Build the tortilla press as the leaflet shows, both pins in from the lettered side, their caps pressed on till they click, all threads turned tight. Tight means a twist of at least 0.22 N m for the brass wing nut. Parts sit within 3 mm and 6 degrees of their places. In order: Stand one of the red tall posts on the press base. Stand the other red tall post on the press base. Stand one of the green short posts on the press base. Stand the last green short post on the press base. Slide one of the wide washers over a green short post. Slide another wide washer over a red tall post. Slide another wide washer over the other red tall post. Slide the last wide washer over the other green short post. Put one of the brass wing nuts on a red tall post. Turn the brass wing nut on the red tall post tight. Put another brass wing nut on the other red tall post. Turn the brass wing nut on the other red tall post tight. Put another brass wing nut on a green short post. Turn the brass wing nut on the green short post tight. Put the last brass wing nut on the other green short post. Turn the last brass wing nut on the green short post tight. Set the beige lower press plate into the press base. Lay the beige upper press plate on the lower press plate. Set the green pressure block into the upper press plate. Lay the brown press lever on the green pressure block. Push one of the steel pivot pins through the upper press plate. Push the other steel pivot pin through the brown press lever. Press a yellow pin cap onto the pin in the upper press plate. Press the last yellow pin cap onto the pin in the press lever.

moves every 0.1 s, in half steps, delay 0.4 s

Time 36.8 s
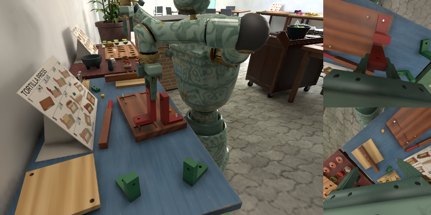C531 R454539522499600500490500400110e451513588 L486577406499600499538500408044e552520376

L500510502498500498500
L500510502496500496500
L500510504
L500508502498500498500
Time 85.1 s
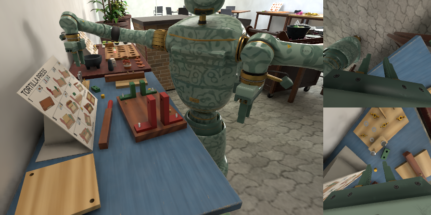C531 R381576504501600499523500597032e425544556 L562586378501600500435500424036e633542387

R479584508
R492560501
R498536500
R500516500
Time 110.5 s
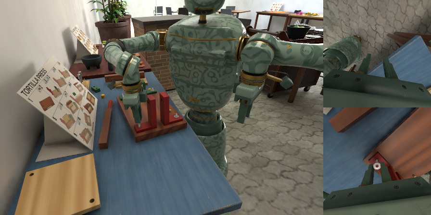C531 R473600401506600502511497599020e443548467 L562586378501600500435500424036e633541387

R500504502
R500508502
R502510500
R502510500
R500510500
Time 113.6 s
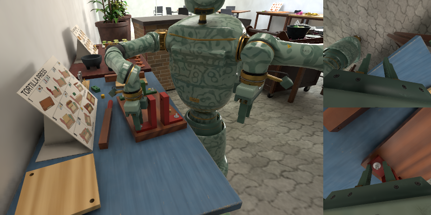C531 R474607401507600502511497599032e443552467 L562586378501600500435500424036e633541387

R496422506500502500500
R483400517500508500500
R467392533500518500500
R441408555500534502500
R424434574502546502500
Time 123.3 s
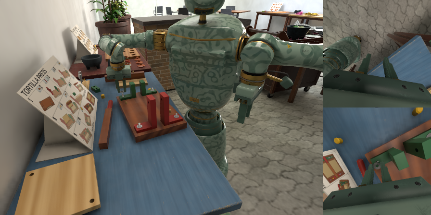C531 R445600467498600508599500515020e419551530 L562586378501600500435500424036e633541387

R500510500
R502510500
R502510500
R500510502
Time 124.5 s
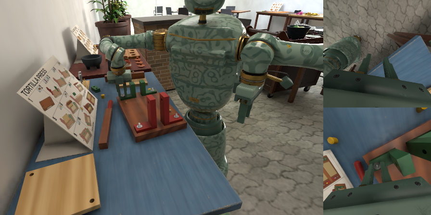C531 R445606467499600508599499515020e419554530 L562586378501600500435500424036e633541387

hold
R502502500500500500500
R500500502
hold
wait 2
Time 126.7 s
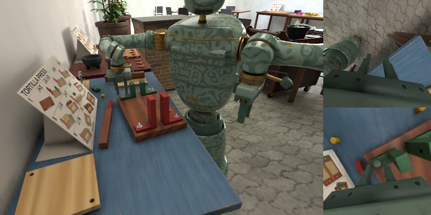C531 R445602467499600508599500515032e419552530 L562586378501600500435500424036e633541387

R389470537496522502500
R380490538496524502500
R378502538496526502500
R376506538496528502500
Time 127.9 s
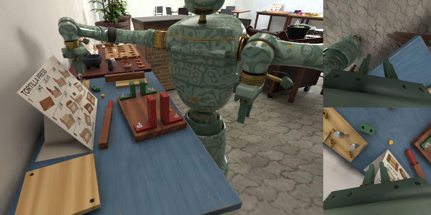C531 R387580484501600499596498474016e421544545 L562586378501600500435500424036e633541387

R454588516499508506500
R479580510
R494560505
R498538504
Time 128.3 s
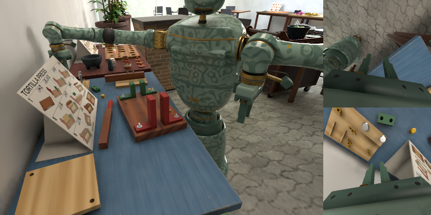C531 R364586490500600496591498459016e420545537 L562586378501600500435500424036e633542387

R500516500
hold
hold
R500500502
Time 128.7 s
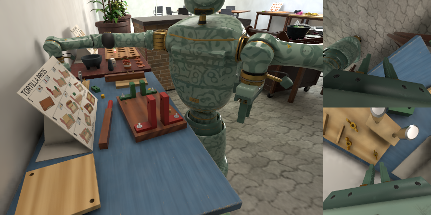C531 R358603492498600495590499456016e419550535 L562586378501600500434500424036e633542387

hold
hold
hold
R502516502500498500500
R500536502502496500500
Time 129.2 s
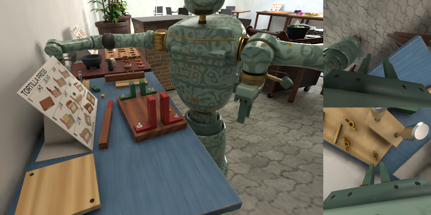C531 R358605492498600495590500456016e419551535 L562586378501600500435500424036e633542387

R500542502502496500500
R500536500
R502520502
hold
R500500500
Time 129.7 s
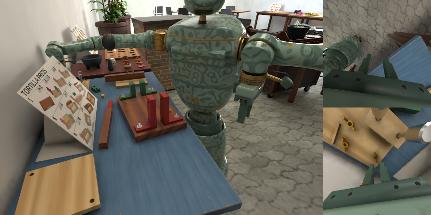C531 R358609493498600496590500457016e419553535 L562586378501600500435500424036e633542387

hold
R500498500500500500484
hold
hold
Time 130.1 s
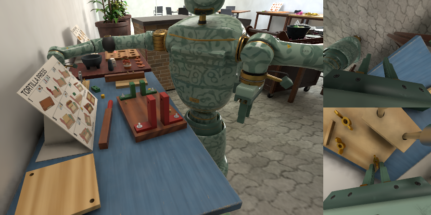C531 R358614493498600496591500458016e419554535 L562586378501600500434500424036e633542387

hold
hold
hold
R502488500
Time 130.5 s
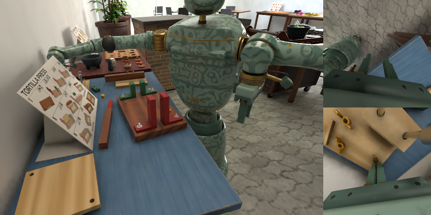C531 R358614493498600496591500458003e419554535 L562586378501600500435500424036e633542387

R502472500
R502444500
R504420500
R512396497
R521380492500498498500
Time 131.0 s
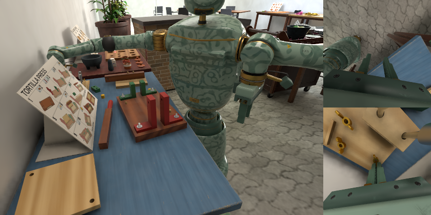C531 R358612493498600496591500458003e419554535 L562586378501600500435500424036e633542387

R533376485500490498500
R548380476500478498500
R567390470500466500500
R581402463500456500500
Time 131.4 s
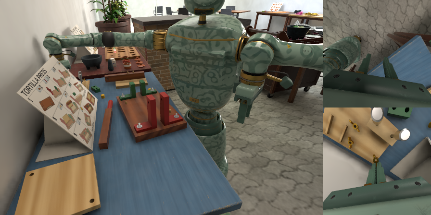C531 R359594492498600496591500458003e419549536 L562586378501600500435500424036e633542387

R596420454502450498500
R607438449502444498500e508464503
R615458445500438498500e506470502
R621472444500434498500
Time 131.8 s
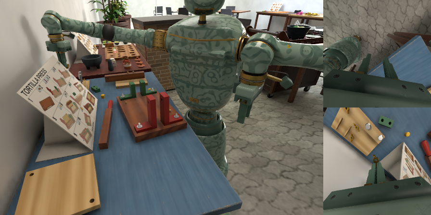C531 R370570487498600495597501475003e420540537 L562586378501600500435501424036e633542387

R623486442500432498500
R623496442500428498500
R623500442500426498500
R623502442500424498500
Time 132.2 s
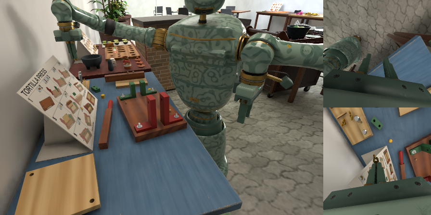C531 R393558477499600496599502516003e422533539 L562586378501600500435500424036e633541387

R625502442500422498500
R625502440500420498500
R625502442500422498500
R625502442500422496500
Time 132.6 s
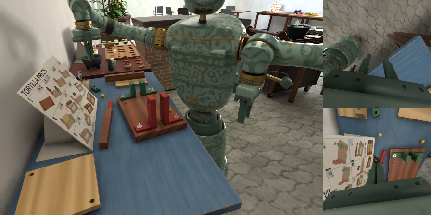C531 R418558465500600497578502562003e421531535 L562586378501600500435500424036e633541387

R625502442500422496500
R625502442500424498500
R625502442498426498500
R625502442498428498500
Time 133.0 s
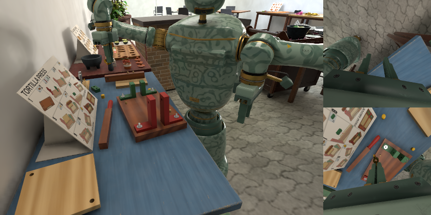C531 R443558453501600499533501594003e421528521 L562586378501600500435500424036e633541387

R625504442500432498500
R625508442500436498500
R623518444500440498500
R619532446498444498500
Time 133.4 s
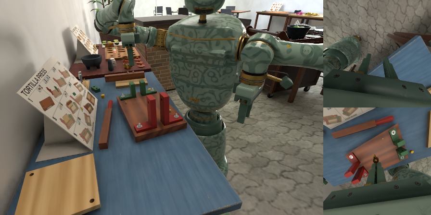C531 R469558442502600501480500598003e426525501 L562586378501600500435500424036e633541387

R609558451498450498500
R594582458498458498500
R571604466500470498500
R550614476500482498500
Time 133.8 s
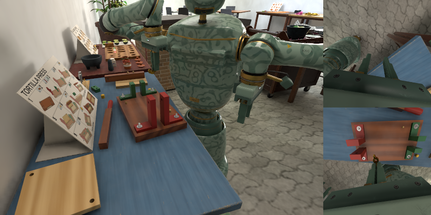C531 R494561430501600503439498579003e439522479 L562586378501600500435500424036e633541387

R529610488498492498500
R514594495
R506568501
R504542500
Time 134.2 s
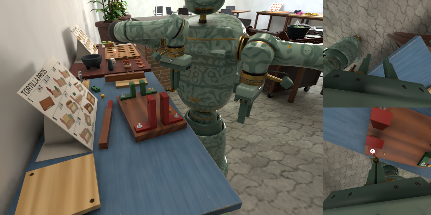C531 R511579422500600504421498561003e451529463 L562586378501600500435500424036e633541387

R502518500
hold
R500500502
hold
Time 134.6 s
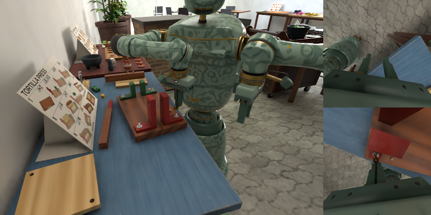C531 R513596420501600503419499559003e453541460 L562586378501600500435500424036e633541387

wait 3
R500500500
R500502500
R500506500500500498500
R500508500
R500510500
R500510502
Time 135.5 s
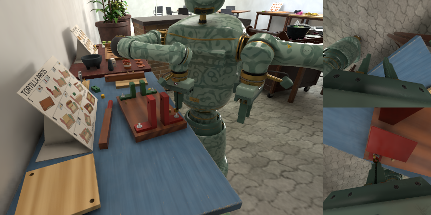C531 R513598420501600503420500559003e453543460 L562586378501600500435500424036e633541387

R500510502
R500510502
R500510500
R500510500
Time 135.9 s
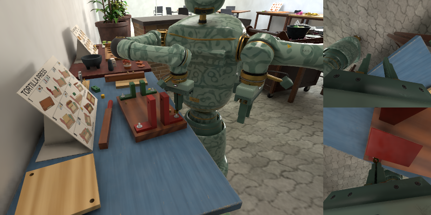C531 R513600420502600503419500559003e452544460 L562586378501600500435500424036e633541387

R500508500
hold
hold
hold
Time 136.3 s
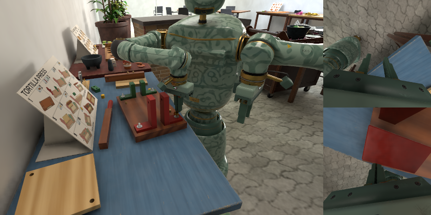C531 R513602420502600503420500559003e452546460 L562586378501600500435500424036e633541387

R502498500500500500535
hold
hold
R500500502
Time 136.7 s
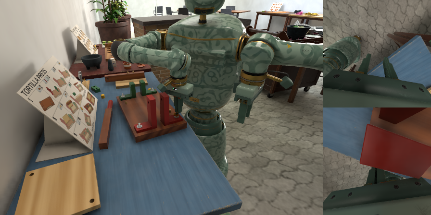C531 R513603420502600503420500559003e452547460 L562586378501600500435500424036e633541387

R497502494483500515500
R490502479448500540500
R502498482442500545500
R528496504466500525500
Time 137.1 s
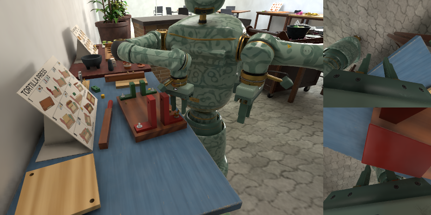C531 R513603420502600503420500559038e452547460 L562586378501600500435500424036e633541387

R543498510
R543500494
R528500472
R510498455
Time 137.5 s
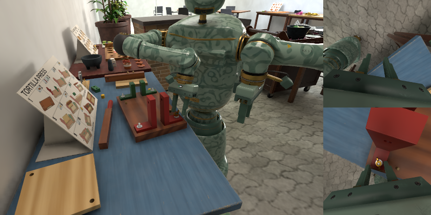C531 R513603417480595474420499559038e456540458 L562586378501600500435500424036e633541387

R484498450
R461500461
R452500480
R453500506
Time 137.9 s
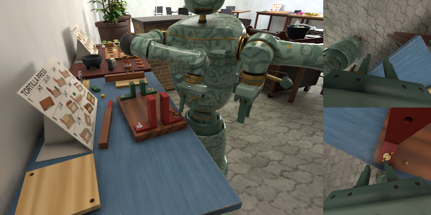C531 R520604415479594473420499560038e464540453 L562586378501600500434500424036e633541387

R469500532
R490500547
R514500551
R536500547
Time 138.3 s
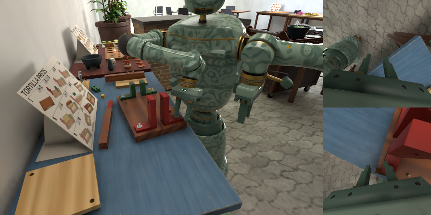C531 R513604408480594473420500560037e462540454 L562586378501600500435500424036e633541387

R550500524
R547500496
R531500470
R510500455
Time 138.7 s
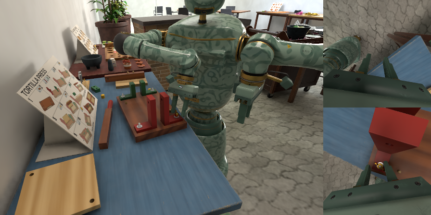C531 R513604417479594473420500560038e457539457 L562586378501600500435501424036e633541387

R486500451
R463500461
R452498480
R451500506
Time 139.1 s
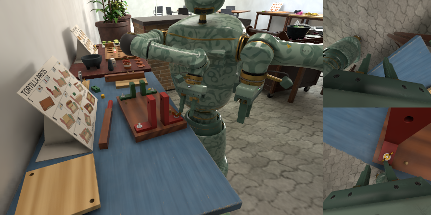C531 R520604415479594473420499560038e464539453 L562586378501600500434500424036e633541387

R469500530
R490500547
R514500553
R536500547
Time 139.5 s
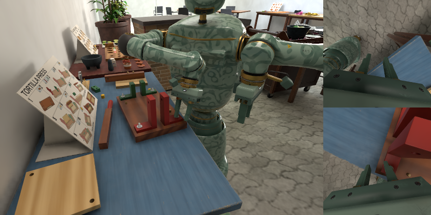C531 R513604408480594473420500560037e462540454 L562586378501600500435500424036e633541387

R548500526
R547500496
R531500470
R510500455
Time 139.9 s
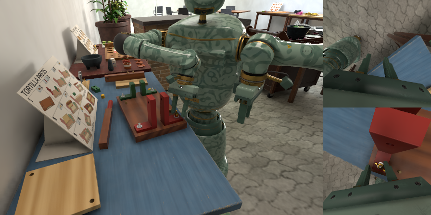C531 R513604417480594473420500559038e457539457 L562586378501600500435501424036e633541387

R486500453
R463500461
R452498478
R453500506
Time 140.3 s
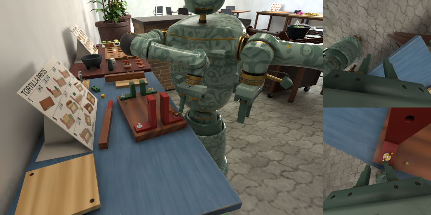C531 R520604415479594473420499560038e464539453 L562586378501600500434500424036e633541387

R469500532
R488500547
R512500551e496502502
R536500547
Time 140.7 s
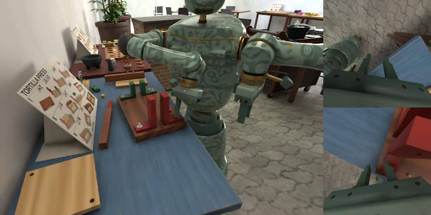C531 R513604408480594473420500560037e462540454 L562586378501600500435500424036e633541387

R550500526
R547500496
R533500471500500500500
R510500453
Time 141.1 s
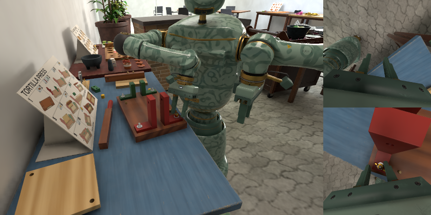C531 R513604417480594472420500559038e457540457 L562586378501600500435501424036e633541387

R486500451
R463500461
R452500480
R453500506
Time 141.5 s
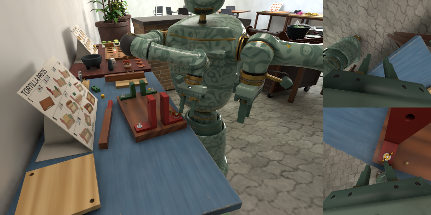C531 R520604415479594473420499560038e464540453 L562586378501600500434500424036e633541387

R471500530
R492502545
R502504546
R501506536
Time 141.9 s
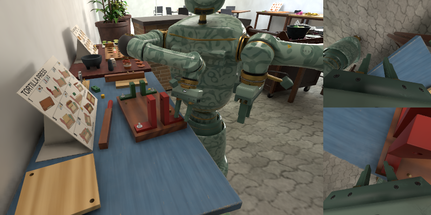C531 R513605408479594473420500560037e462541454 L562586378501600500435500424036e633541387

R496506520
hold
hold
hold
